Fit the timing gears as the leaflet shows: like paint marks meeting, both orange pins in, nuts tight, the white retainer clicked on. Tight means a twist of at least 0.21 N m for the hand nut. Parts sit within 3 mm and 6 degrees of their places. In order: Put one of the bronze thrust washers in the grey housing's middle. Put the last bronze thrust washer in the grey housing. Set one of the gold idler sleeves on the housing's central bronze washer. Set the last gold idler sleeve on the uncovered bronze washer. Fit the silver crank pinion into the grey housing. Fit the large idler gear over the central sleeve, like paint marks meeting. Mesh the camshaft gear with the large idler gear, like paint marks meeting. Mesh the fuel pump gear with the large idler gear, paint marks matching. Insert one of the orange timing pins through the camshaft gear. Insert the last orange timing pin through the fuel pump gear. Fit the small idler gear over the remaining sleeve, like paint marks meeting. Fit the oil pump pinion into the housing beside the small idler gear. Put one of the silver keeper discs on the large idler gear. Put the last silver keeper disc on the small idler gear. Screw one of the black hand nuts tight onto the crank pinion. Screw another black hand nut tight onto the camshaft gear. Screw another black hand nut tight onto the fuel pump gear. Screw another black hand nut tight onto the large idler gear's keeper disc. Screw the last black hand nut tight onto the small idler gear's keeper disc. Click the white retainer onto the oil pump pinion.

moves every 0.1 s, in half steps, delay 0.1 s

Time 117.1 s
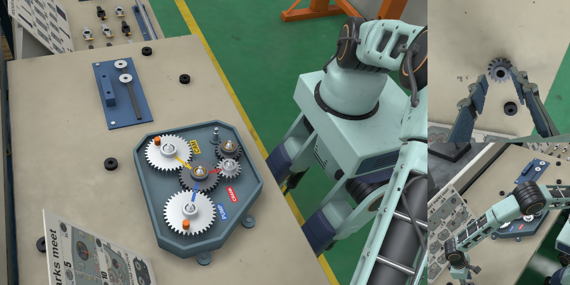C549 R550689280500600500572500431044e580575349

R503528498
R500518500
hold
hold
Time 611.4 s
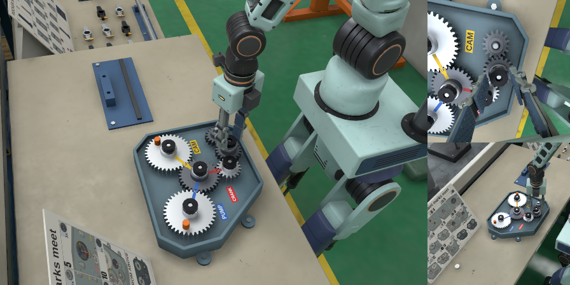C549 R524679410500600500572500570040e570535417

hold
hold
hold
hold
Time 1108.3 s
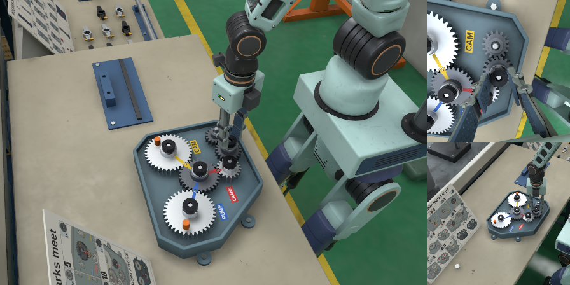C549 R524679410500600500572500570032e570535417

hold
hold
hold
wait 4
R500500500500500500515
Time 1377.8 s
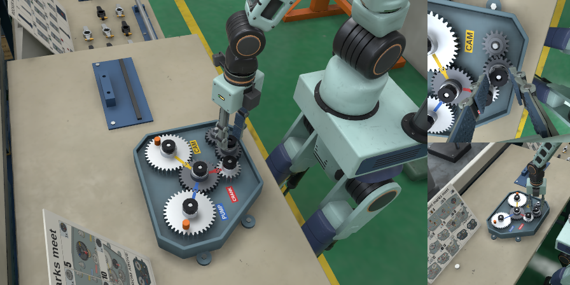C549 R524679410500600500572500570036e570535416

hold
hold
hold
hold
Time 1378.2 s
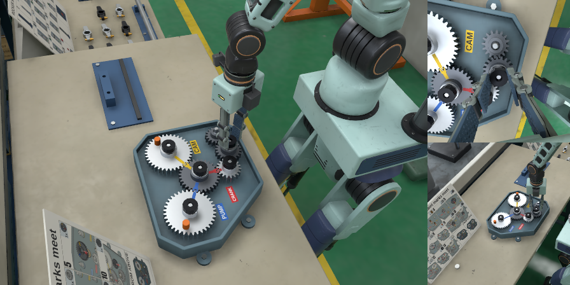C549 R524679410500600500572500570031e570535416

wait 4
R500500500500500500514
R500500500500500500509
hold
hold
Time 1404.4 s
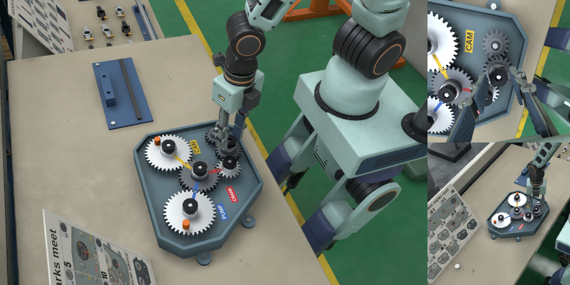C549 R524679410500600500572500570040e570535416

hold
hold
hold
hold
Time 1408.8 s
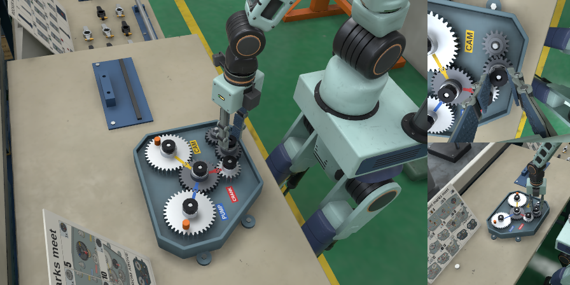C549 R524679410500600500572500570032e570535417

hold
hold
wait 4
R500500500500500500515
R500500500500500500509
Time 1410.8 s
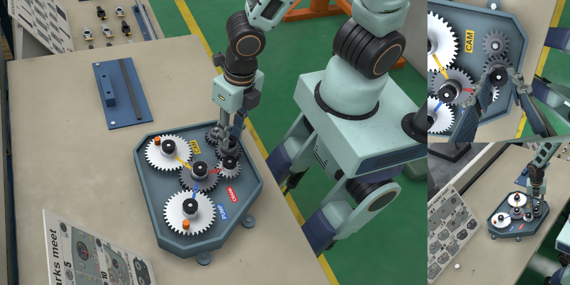C549 R524679410500600500572500570032e570535416

hold
hold
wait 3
R500500500500500500514
R500500500500500500509
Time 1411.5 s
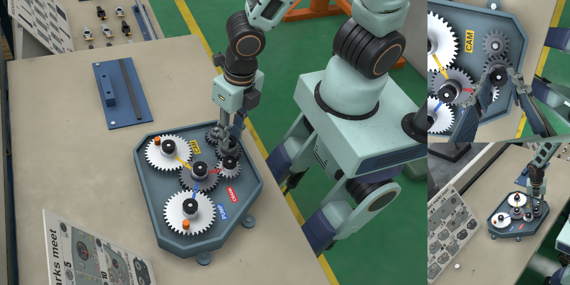C549 R524679410500600500572500570032e570535416

hold
hold
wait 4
R500500500500500500478
hold
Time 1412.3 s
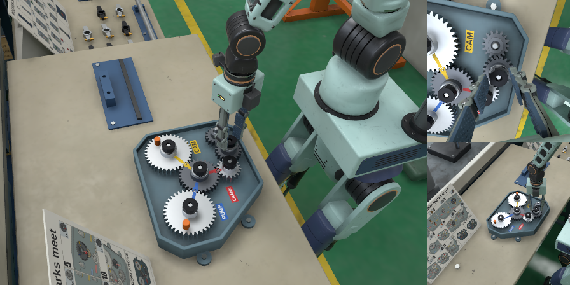C549 R524679410500600500572500570040e570535416

hold
hold
hold
hold
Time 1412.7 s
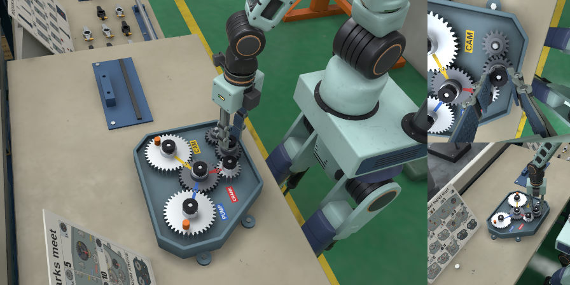C549 R524679410500600500572500570032e570535416

hold
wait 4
R500500500500500500515
R500500500500500500509
hold
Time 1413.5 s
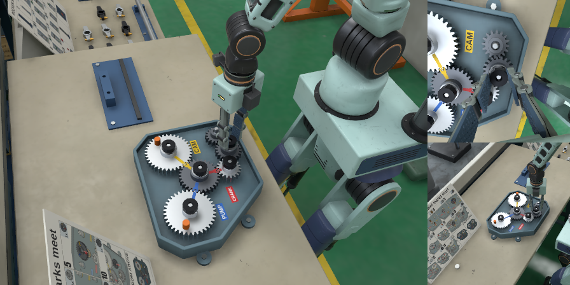C549 R524679410500600500572500570036e570535416

hold
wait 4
R500500500500500500478
hold
hold
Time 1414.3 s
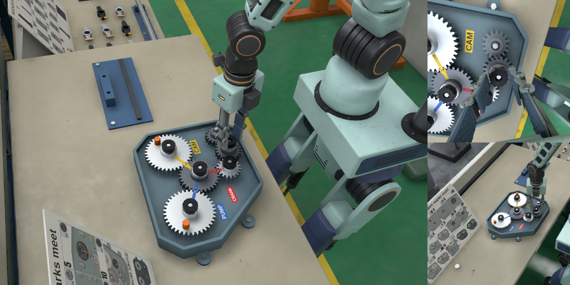C549 R524679410500600500572500570033e570535416

hold
hold
hold
hold
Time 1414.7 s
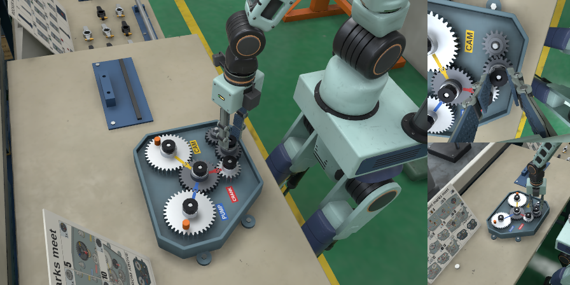C549 R524679410500600500572500570031e570535416

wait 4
R500500500500500500515
R500500500500500500509
hold
hold
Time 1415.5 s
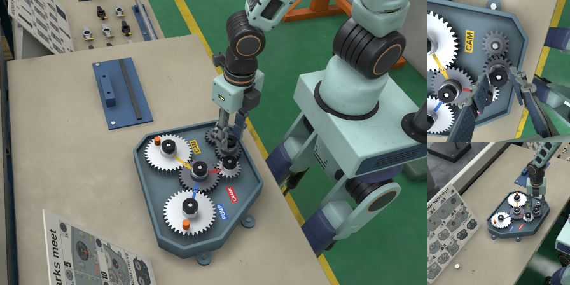C549 R524679410500600500572500570040e570535416

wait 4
R500500500500500500478
hold
hold
hold
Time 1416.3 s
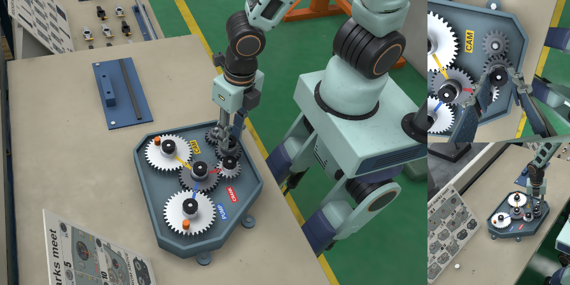C549 R524679410500600500572500570032e570535416

hold
hold
hold
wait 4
R500500500500500500515
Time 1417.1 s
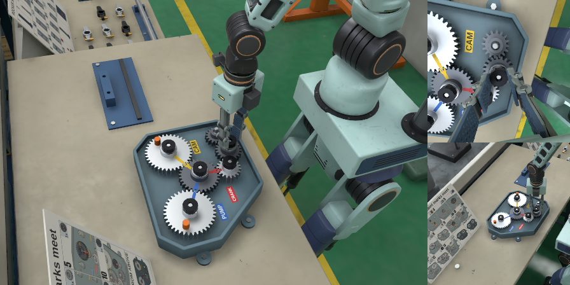C549 R524679410500600500572500570031e570535416

R500500500500500500509
hold
hold
hold
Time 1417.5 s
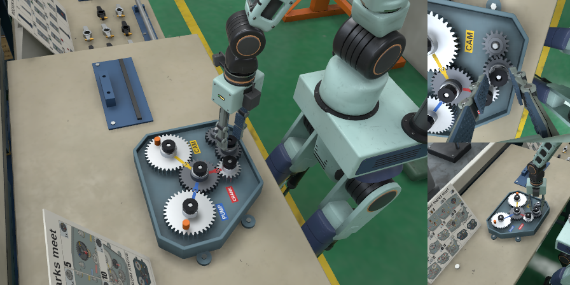C549 R524679410500600500572500570040e570535416

hold
hold
hold
R500500500500500500478
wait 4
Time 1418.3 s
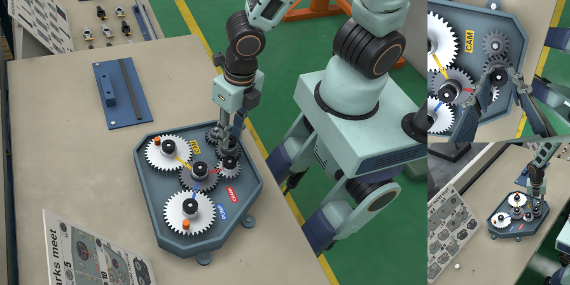C549 R524679410500600500572500570032e570535416

hold
hold
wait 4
R500500500500500500515
R500500500500500500509
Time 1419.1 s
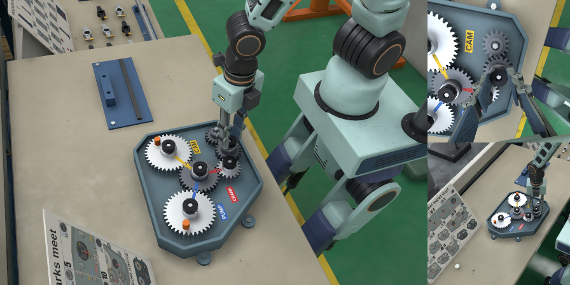C549 R524679410500600500572500570031e570535416

hold
hold
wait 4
R500500500500500500478
hold
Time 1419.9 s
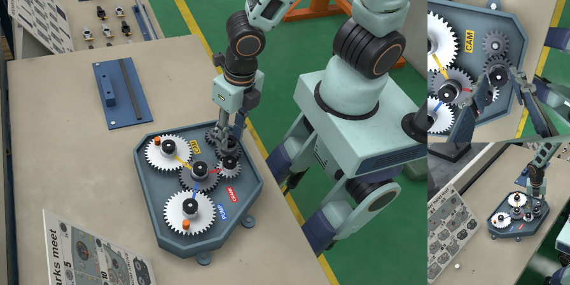C549 R524679410500600500572500570041e570535416

hold
hold
hold
hold
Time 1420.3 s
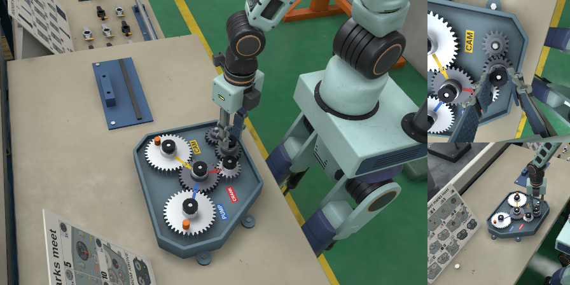C549 R524679410500600500572500570032e570535416

hold
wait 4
R500500500500500500514
R500500500500500500509
hold
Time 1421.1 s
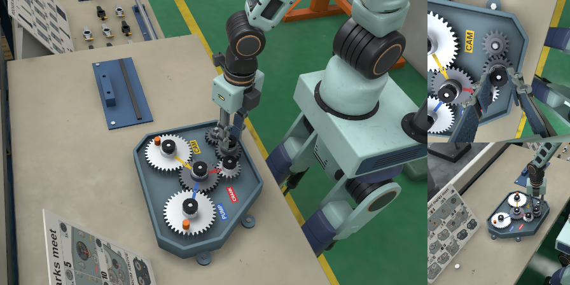C549 R524679410500600500572500570034e570535416

hold
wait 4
R500500500500500500478
hold
hold
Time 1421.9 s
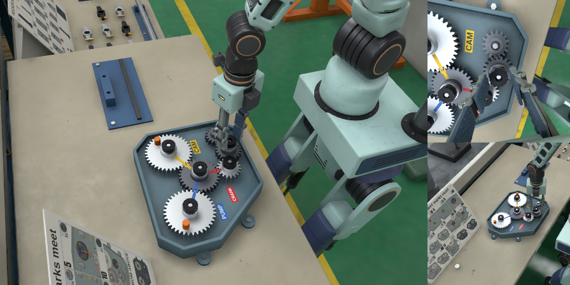C549 R524679410500600500572500570040e570535416

hold
hold
hold
hold
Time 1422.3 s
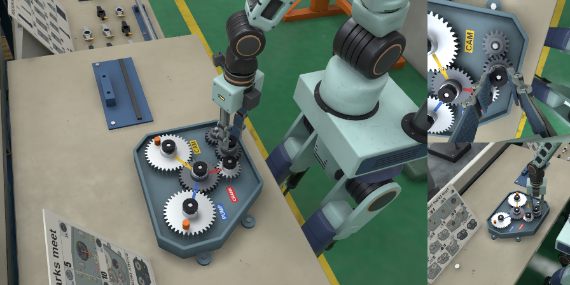C549 R524679410500600500572500570031e570535416

hold
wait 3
R500500500500500500514
R500500500500500500509
hold
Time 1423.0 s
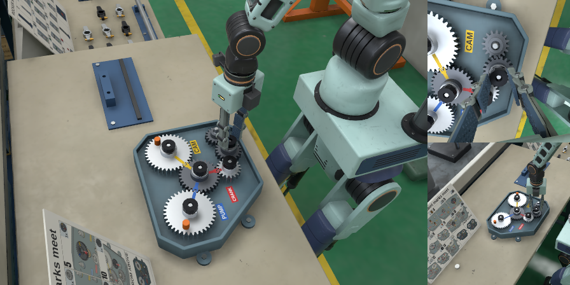C549 R524679410500600500572500570038e570535416

hold
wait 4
R500500500500500500478
hold
hold
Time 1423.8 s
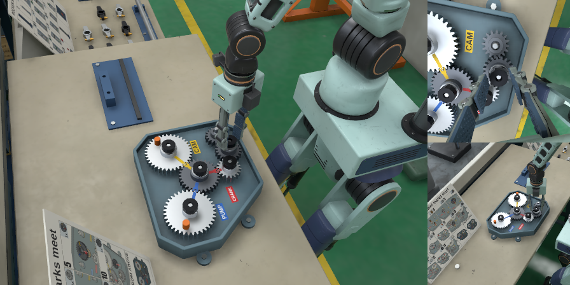C549 R524679410500600500572500570039e570535416

hold
hold
hold
hold
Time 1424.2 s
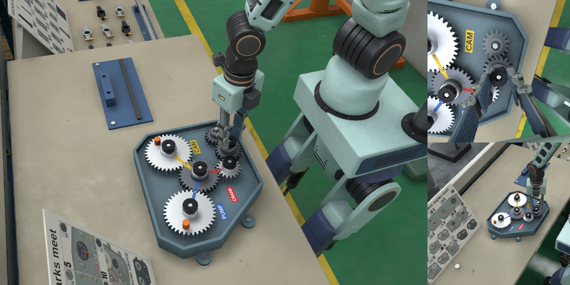C549 R524679410500600500572500570031e570535416

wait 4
R500500500500500500515
R500500500500500500509
hold
hold
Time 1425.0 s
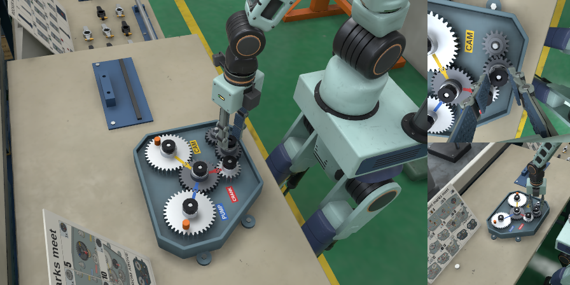C549 R524679410500600500572500570041e570535416

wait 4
R500500500500500500478
hold
hold
hold
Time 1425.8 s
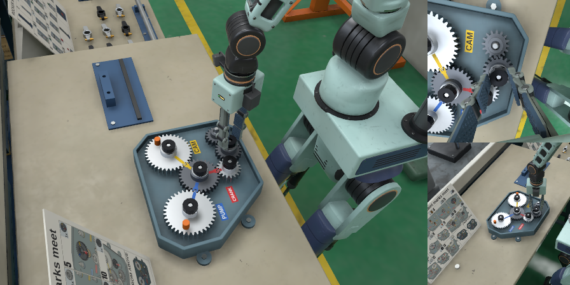C549 R524679410500600500572500570032e570535416

hold
hold
hold
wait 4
R500500500500500500515
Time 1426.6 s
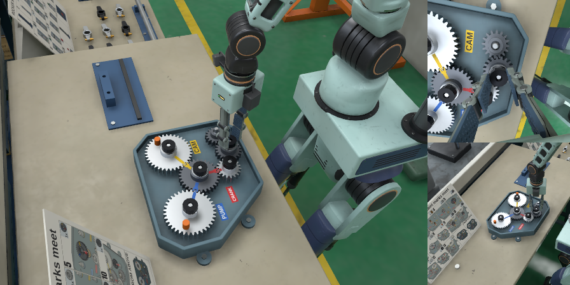C549 R524679410500600500572500570031e570535416

R500500500500500500509
hold
hold
hold
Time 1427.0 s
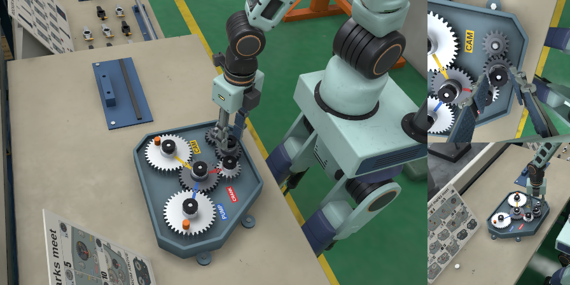C549 R524679410500600500572500570041e570535416

hold
hold
hold
R500500500500500500478
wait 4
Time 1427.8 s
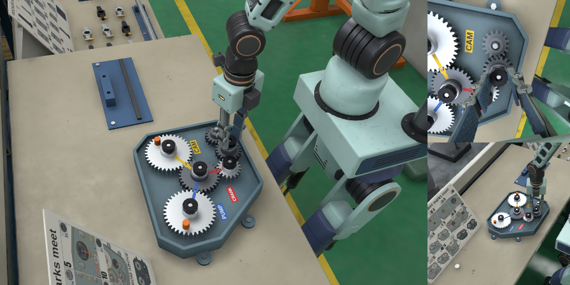C549 R524679410500600500572500570032e570535417

hold
hold
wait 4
R500500500500500500515
R500500500500500500509
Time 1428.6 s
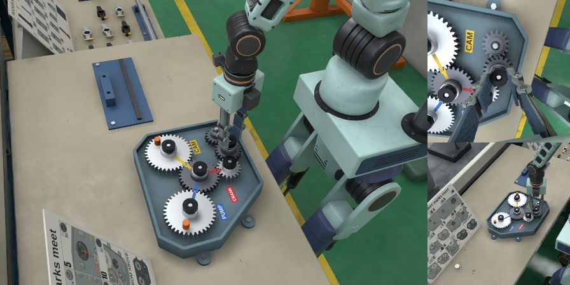C549 R524679410500600500572500570031e570535416

hold
hold
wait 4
R500500500500500500478
hold
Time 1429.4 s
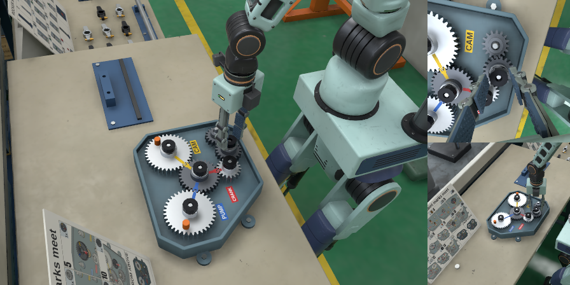C549 R524679410500600500572500570041e570535416

hold
hold
hold
hold
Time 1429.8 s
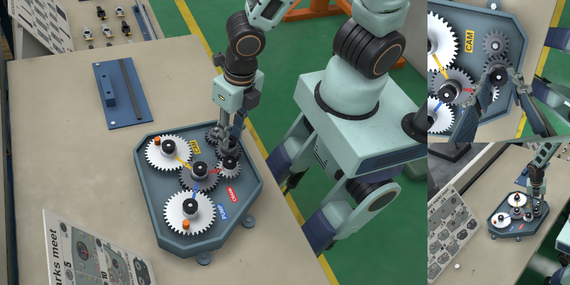C549 R524679410500600500572500570032e570535416

hold
hold
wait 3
R500500500500500500515
R500500500500500500509
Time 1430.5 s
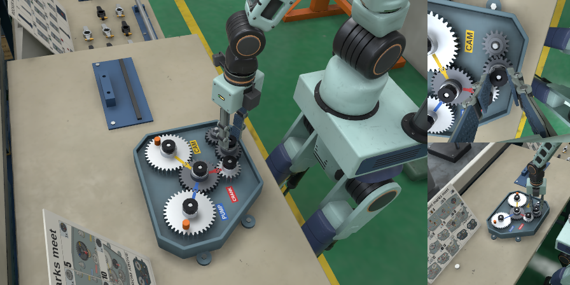C549 R524679410500600500572500570032e570535416

hold
hold
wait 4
R500500500500500500478
hold
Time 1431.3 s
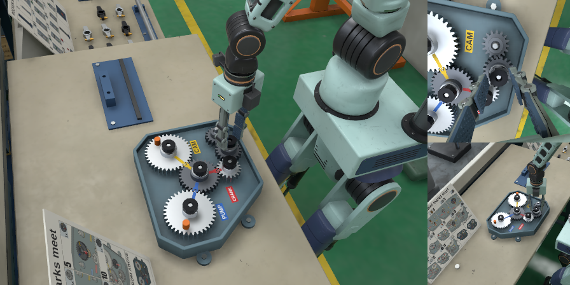C549 R524679410500600500572500570040e570535416

hold
hold
hold
hold
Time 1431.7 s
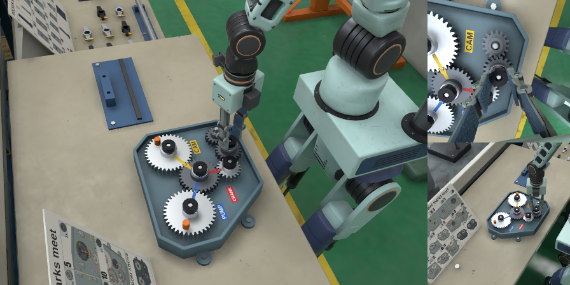C549 R524679410500600500572500570031e570535416

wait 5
R500500500500500500515
R500500500500500500509
hold
hold
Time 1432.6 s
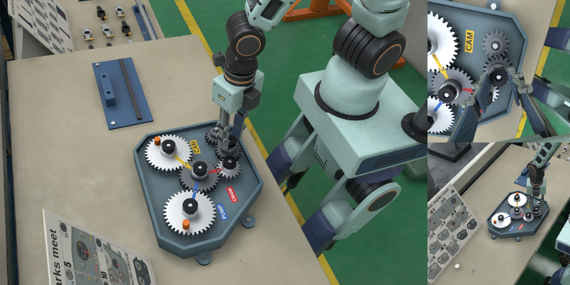C549 R524679410500600500572500570038e570535416

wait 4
R500500500500500500478
hold
hold
hold
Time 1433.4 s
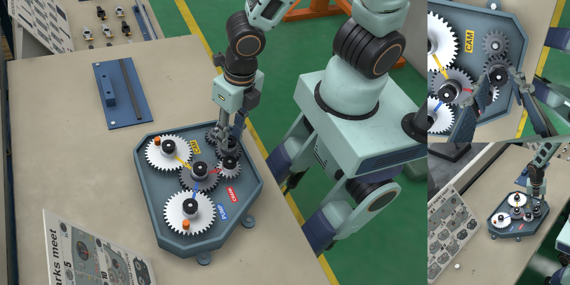C549 R524679410500600500572500570033e570535416

hold
hold
hold
hold
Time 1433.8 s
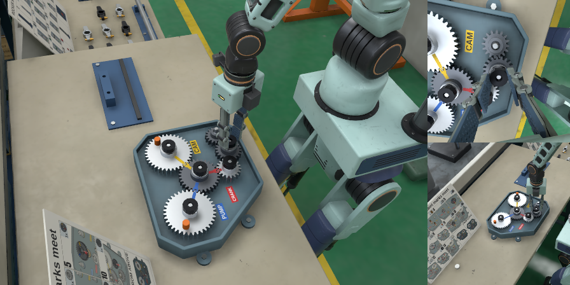C549 R524679410500600500572500570031e570535416

hold
hold
hold
R500500500500500500515
R500500500500500500509
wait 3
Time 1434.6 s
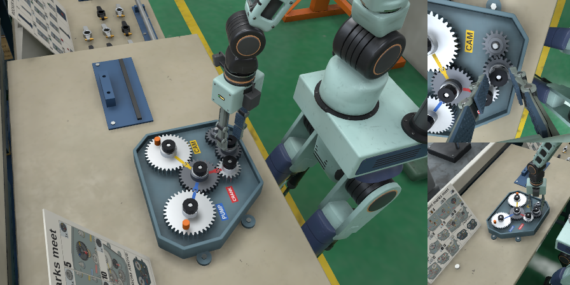C549 R524679410500600500572500570040e570535416

hold
hold
hold
R500500500500500500478
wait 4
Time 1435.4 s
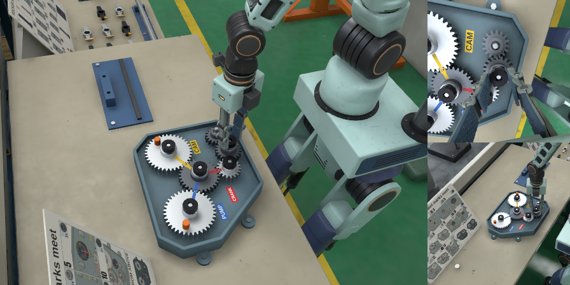C549 R524679410500600500572500570032e570535417

hold
hold
hold
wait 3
R500500500500500500514
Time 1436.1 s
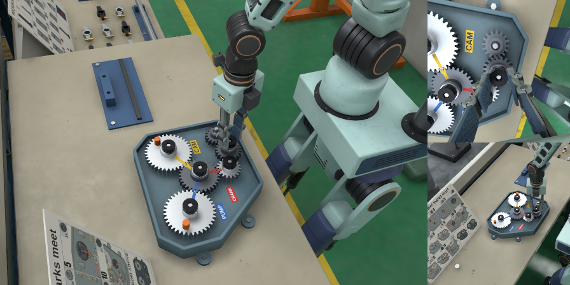C549 R524679410500600500572500570031e570535416

R500500500500500500509
hold
hold
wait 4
R500500500500500500478
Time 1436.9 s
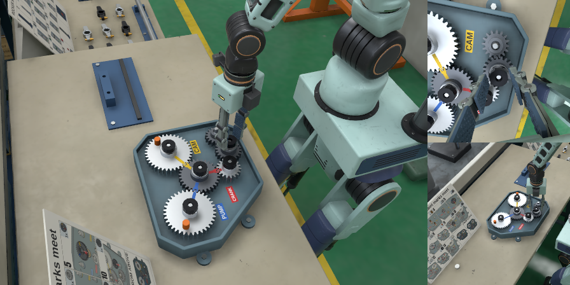C549 R524679410500600500572500570041e570535416

hold
hold
hold
hold
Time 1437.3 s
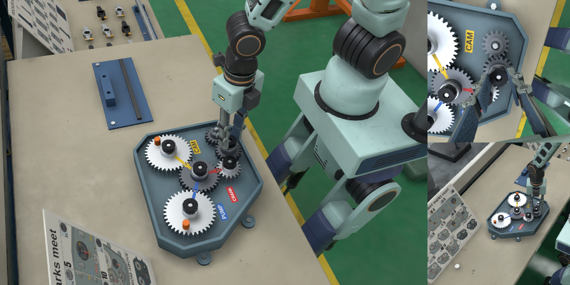C549 R524679410500600500572500570032e570535416

hold
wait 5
R500500500500500500515
R500500500500500500509
hold
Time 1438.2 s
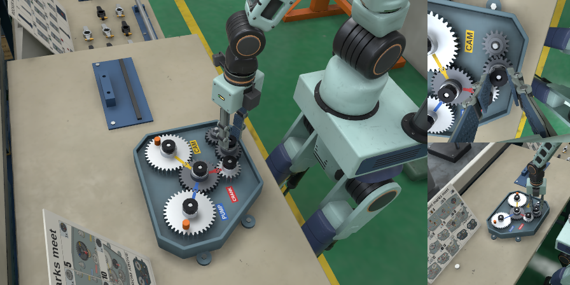C549 R524679410500600500572500570033e570535416

hold
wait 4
R500500500500500500478
hold
hold
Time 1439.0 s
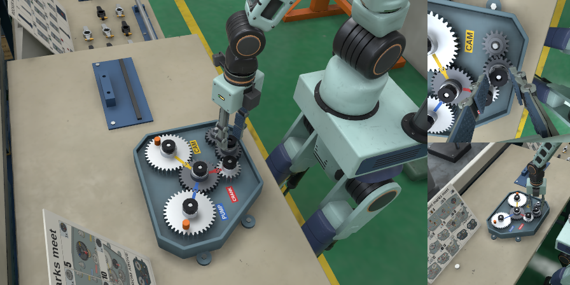C549 R524679410500600500572500570037e570535416

hold
hold
hold
hold
